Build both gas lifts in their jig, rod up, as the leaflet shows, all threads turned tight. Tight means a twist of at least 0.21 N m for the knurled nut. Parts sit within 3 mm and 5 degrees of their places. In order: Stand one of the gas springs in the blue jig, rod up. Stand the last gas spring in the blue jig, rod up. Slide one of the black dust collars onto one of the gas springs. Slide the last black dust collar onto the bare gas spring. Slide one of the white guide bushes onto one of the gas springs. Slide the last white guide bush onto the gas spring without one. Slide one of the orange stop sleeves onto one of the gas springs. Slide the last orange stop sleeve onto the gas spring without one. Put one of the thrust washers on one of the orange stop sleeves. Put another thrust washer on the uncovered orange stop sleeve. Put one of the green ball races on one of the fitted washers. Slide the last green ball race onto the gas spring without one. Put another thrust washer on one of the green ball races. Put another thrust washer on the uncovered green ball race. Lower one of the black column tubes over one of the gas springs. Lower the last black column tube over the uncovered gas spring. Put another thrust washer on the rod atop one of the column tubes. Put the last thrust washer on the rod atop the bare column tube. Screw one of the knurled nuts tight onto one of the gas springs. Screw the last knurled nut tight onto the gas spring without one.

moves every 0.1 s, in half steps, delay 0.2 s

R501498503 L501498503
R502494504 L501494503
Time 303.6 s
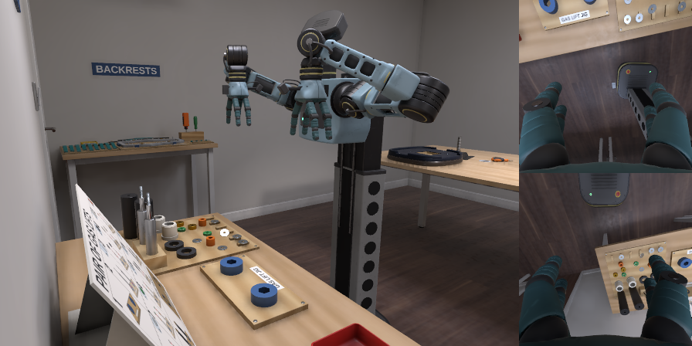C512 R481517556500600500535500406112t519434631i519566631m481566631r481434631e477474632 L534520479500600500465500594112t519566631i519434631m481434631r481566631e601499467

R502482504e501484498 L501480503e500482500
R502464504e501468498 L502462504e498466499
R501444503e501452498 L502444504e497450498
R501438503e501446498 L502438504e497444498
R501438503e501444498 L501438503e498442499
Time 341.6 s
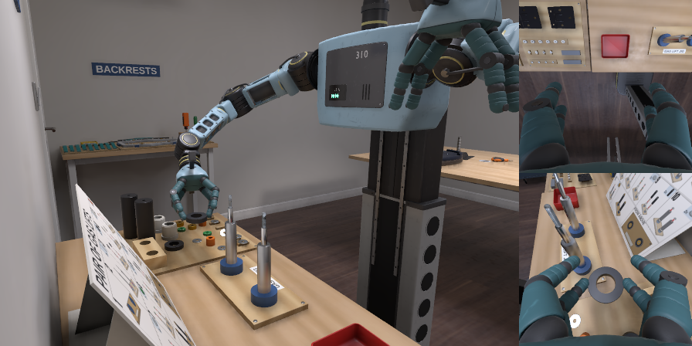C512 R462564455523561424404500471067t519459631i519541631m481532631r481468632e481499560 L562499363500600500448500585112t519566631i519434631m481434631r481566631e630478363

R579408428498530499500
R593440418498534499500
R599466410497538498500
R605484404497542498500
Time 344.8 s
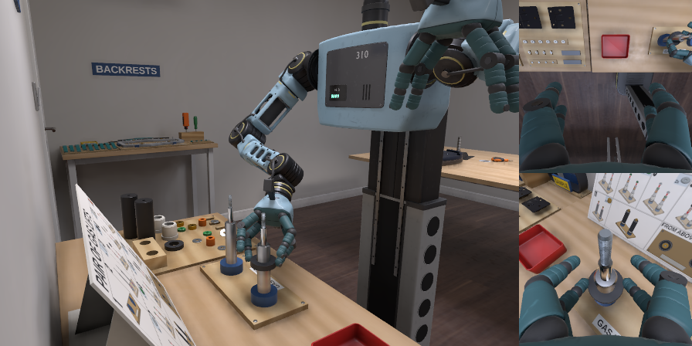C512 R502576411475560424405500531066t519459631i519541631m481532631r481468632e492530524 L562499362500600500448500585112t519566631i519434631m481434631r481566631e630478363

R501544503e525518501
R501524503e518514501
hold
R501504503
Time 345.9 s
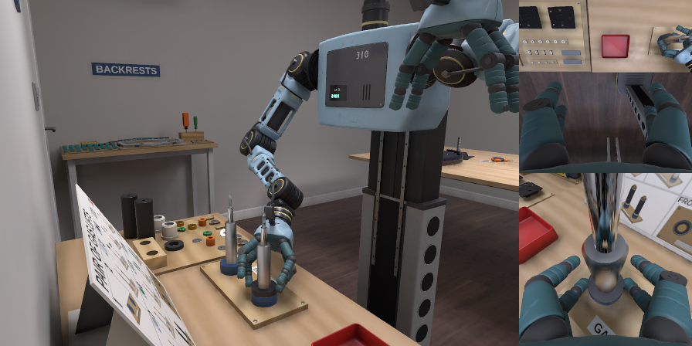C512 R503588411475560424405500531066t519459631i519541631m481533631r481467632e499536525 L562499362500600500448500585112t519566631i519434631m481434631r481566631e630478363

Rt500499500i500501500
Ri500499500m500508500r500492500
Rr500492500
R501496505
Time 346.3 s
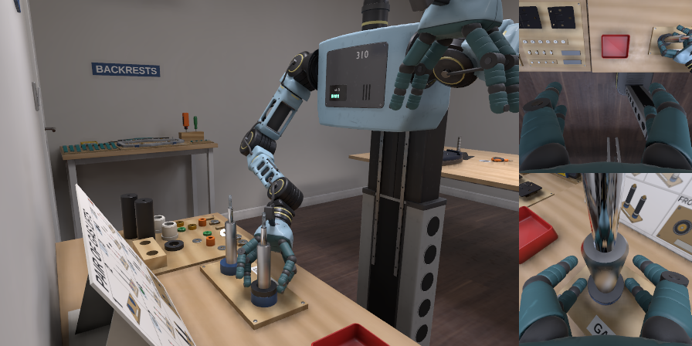C512 R502589411475560424405500531072t519456631i519544631m481537631r481464632e499536525 L562499362500600500448500585112t519566631i519434631m481434631r481566631e630478363

R507484520r500497499
R512466539
R514440555500502500500
R511416560e476476556
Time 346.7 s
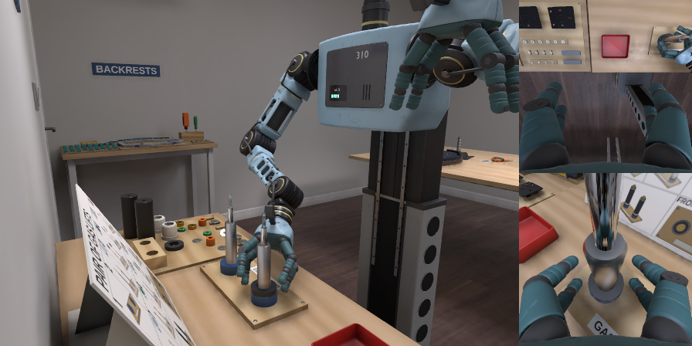C512 R503588412475560424405500531071t519457631i519543631m481543631r481457631e499536525 L562499362500600500448500585112t519566631i519434631m481434631r481566631e630478363

R502392552500504500500e467470543
R491376539500506500500e462466529
R479366532500510500500e461464519
R470366531500514500500e464464514
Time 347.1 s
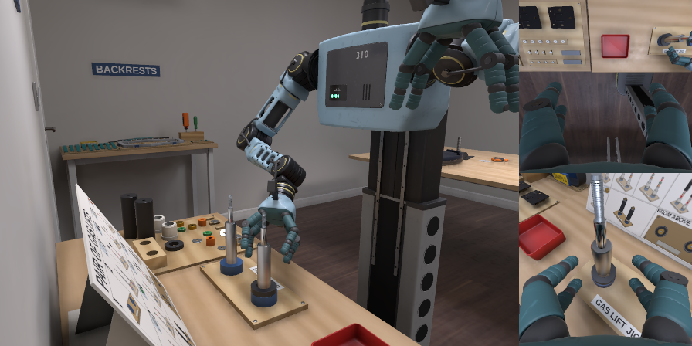C512 R504577420474560424405500532071t519457631i519543631m481543631r481457631e496533534 L562499363500600500448500585112t519566631i519434631m481434631r481566631e630478363

R455374541500520500500e467464520
R442386554500524500500e469462528
R427408568500530500500e476462541
R412430578499536502500e483460553
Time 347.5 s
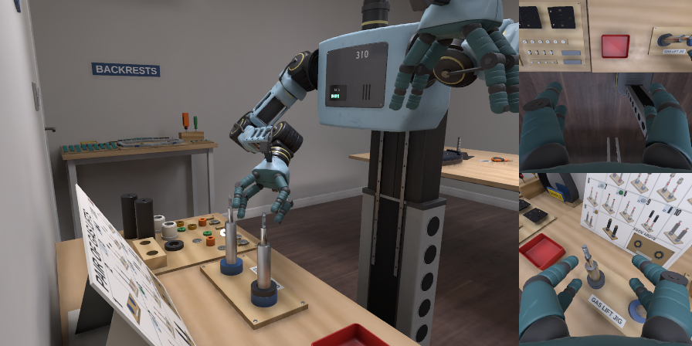C512 R499554426468560427408500540071t519457631i519543631m481543631r481457631e490527537 L562499362500600500448500585112t519566631i519434631m481434631r481566631e630478363

R404454585499542502500e491462562
R398476591499544502500e498460566
R397500592500544500500e504464568
R398520591500544500500e510466566
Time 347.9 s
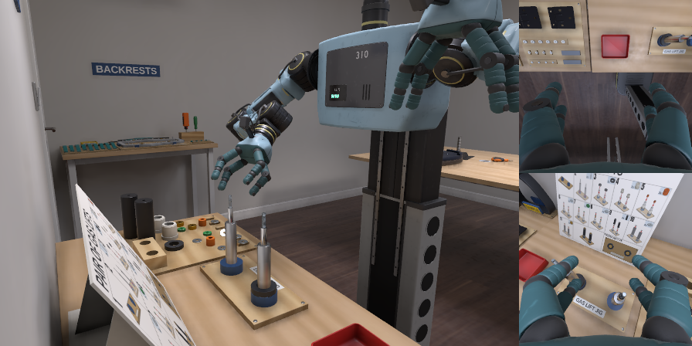C512 R485543438455560434418501557071t519457631i519543631m481543631r481457631e487521545 L562499362500600500448500585112t519566631i519434631m481434631r481566631e630478363

R401544585502542501500e521482559
R409566579501538503500e538506550
R417584574501536503500e555528541
R424596569499532502500e565544531
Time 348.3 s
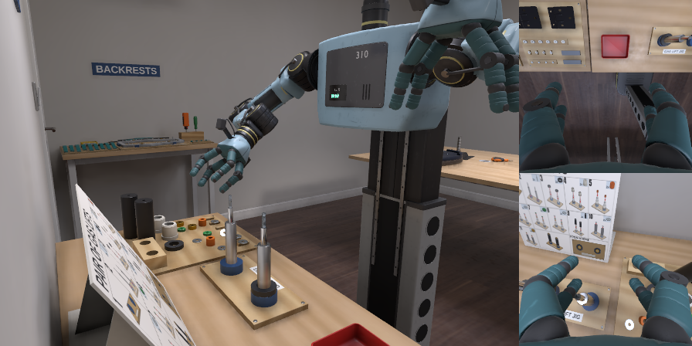C512 R470545450443561445431501572071t519457631i519543631m481543631r481457631e488515556 L562499363500600500448500585112t519566631i519434631m481434631r481566631e630478363

R425600567500532500500e573552522
R427604568500532500500e577558511
R427604568502532501500e582562499
R427606568502532501500e586566488
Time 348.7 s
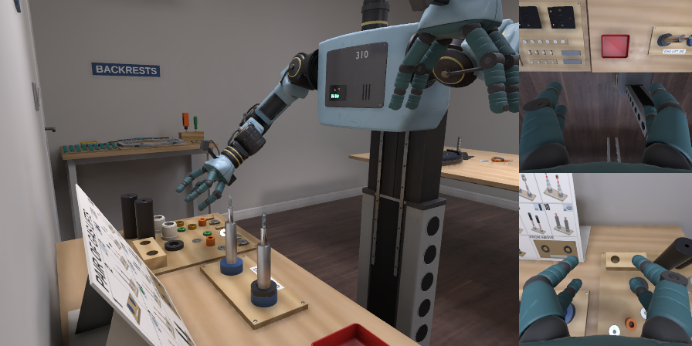C512 R456561463433560457447501585071t519457631i519543631m481543631r481457631e497520562 L562499363500600500448500585112t519566631i519434631m481434631r481566631e630478363

R430606568502532501500e588568473
R434604565502530501500e588568461
R448594553502524501500e578558455
R465580540502518501500e563546456
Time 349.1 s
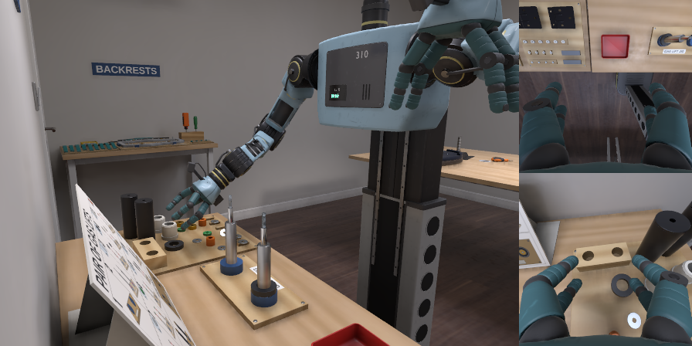C512 R443577473426560469462500592070t519457631i519543631m481543631r481457631e509530561 L562499363500600500448500585112t519566631i519434631m481434631r481566631e630478363

R483554525e540530468
hold
R499512506
hold
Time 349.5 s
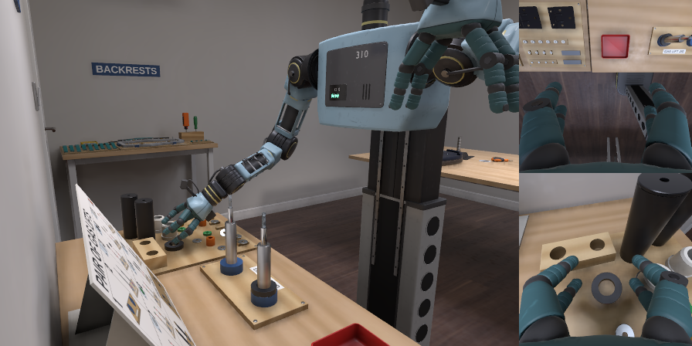C512 R437589479424560477471500596070t519457631i519543631m481543631r481457631e520538555 L562499363500600500448500585112t519566631i519434631m481434631r481566631e630478363

hold
hold
Rt500504500i500496500m500496500r500505500
Rt500512500i500484499m500484499r500517499
Rt500505500i500494500m500494500r500507500
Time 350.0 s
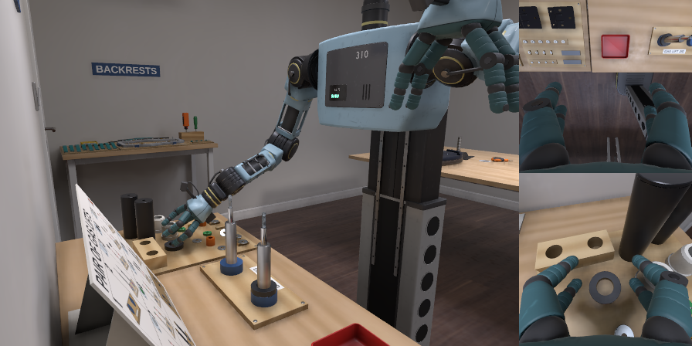C512 R437590479424560477471500596070t519457631i519543631m481543631r481457631e521538554 L562499363500600500448500585112t519566631i519434631m481434631r481566631e630478363

Rt500498500i500502499m500502499r500497500
Ri500507500m500507500
hold
hold
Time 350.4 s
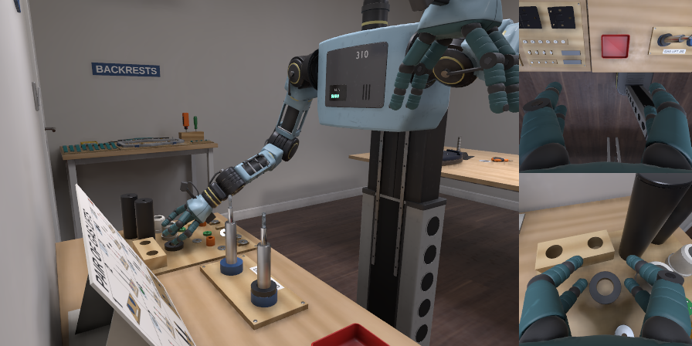C512 R437590479424560477471500596060t519461631i519537631m481537631r481463631e521538554 L562499363500600500448500585112t519566631i519434631m481434631r481566631e630478363

hold
R502504501
R502512501e511508490
R503520499e519512483
R503524499e523514481
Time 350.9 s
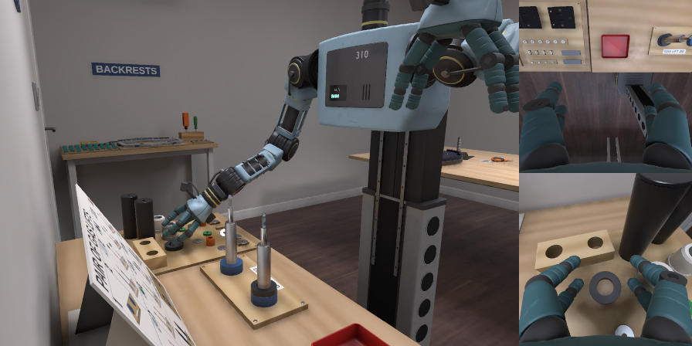C512 R437590479424560477471500596065t519459631i519540631m481541631r481459631e521538554 L562499363500600500448500585112t519566631i519434631m481434631r481566631e630478363

R502522501e521512480
R502516501e519510483
R501510503e516508489
hold
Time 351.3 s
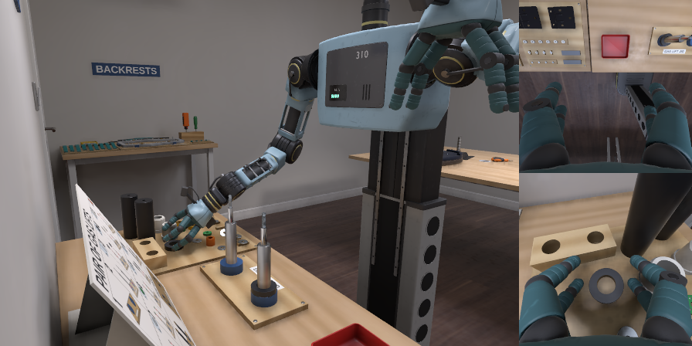C512 R438594479424560477471500596065t519459631i519540631m481541631r481459631e524540551 L562499362500600500448500585112t519566631i519434631m481434631r481566631e630478363

hold
hold
hold
Rm500489500r500511500
hold
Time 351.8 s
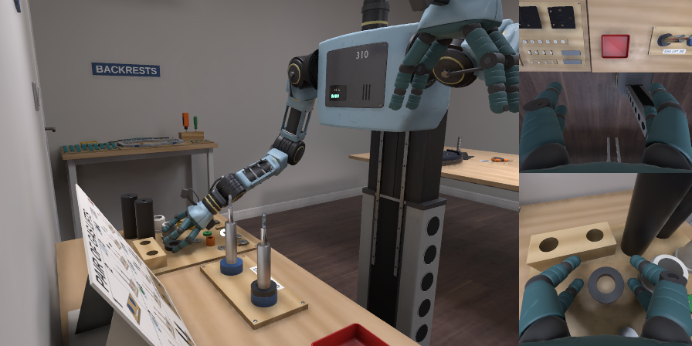C512 R438595479424560477471500596065t519459631i519540631m481541631r481459631e525541550 L562499363500600500448500585112t519566631i519434631m481434631r481566631e630478363

hold
hold
Rm500494499r500506500
Rm500491499r500509500
Rm500489498r500512499
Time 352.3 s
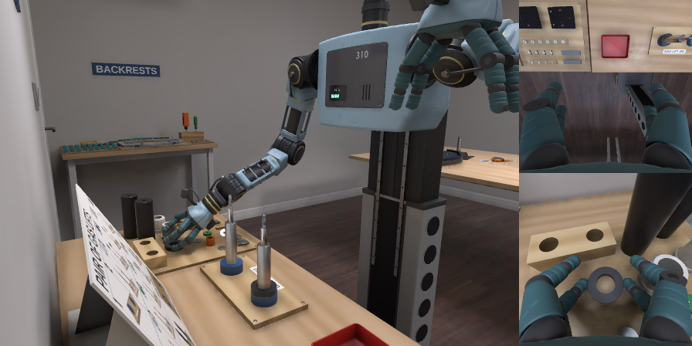C512 R438595479424560477471500596065t519459631i519540631m481533631r481467631e526541550 L562499363500600500448500585112t519566631i519434631m481434631r481566631e630478363

Rm500486497r500513498
Rm500484497r500515497
Rm500483497r500516497
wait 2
R509474496500498500500
R518448490500496500500
R539418477500490500500
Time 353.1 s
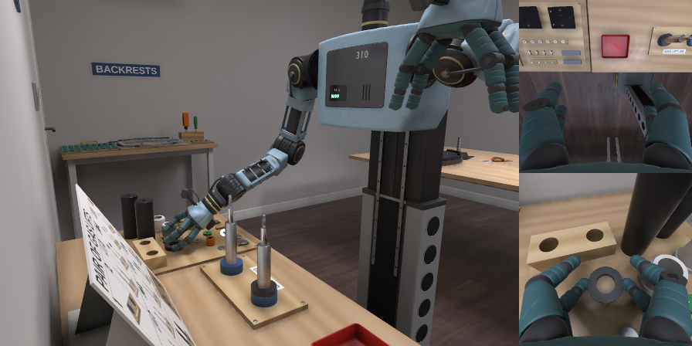C512 R438595479424560477471500596065t519459631i519540631m481532631r481468632e525541550 L562499363500600500448500585112t519566631i519434631m481434631r481566631e630478363

R557402462500484500500e501486531
R572392452500480500500e500486528
R578388446500478500500e497488521
R581386446498478499500e496494511
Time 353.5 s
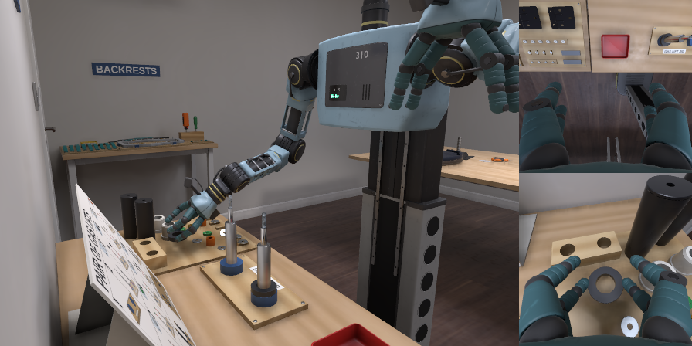C512 R442585476425560474467500594065t519459631i519541631m481532631r481468632e526540553 L562499363500600500448500585112t519566631i519434631m481434631r481566631e630478363

R581386446498478499500e494498503
R583386447500478500500e491504492
R581386446499478502500e489508480
R584388445499478502500e487512467
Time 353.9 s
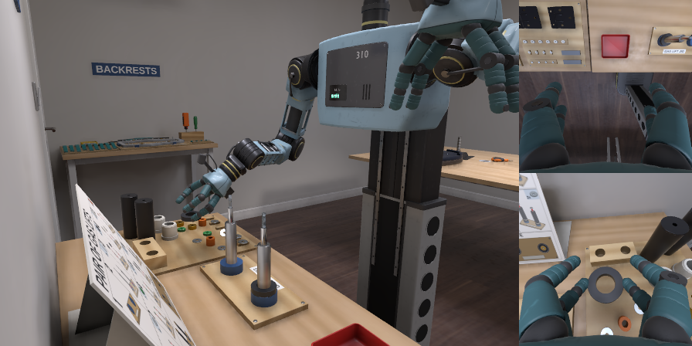C512 R455567467428561465456500590065t519459631i519541631m481532631r481468632e526539556 L562499363500600500448500585112t519566631i519434631m481434631r481566631e630478363

R586394441500476500500e485516454
R595414438500474500500e490518446
R599440431498472499500e499520443
R583476435498476499500e502518453
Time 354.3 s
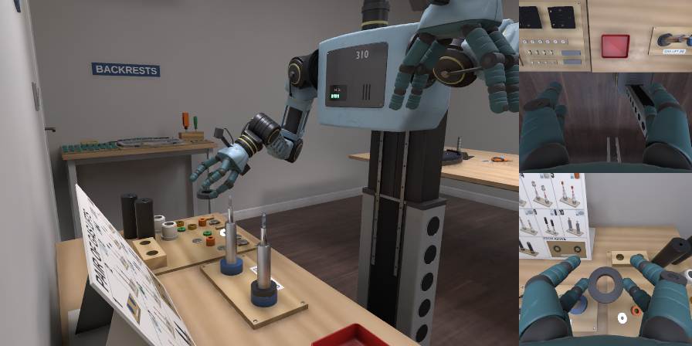C512 R466551459432560458447500585065t519459631i519541631m481532631r481468632e524540551 L562499363500600500448500585112t519566631i519434631m481434631r481566631e630478363

R555502442498482499500
R530514462500488500500
hold
hold
